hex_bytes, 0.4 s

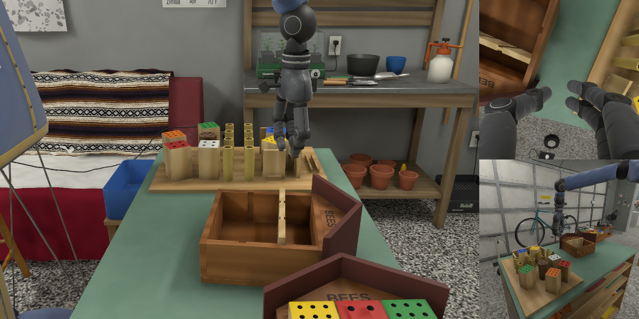R 118 311 838, 0 100 1, -24 -1 97, 22, tips 0 -23 177, 15 22 178, -15 21 178. Base. Camera 1319, 0 38 92, 100 0 0

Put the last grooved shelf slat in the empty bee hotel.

7379AC80280A805B85DAD800800800800800800800800800800800800
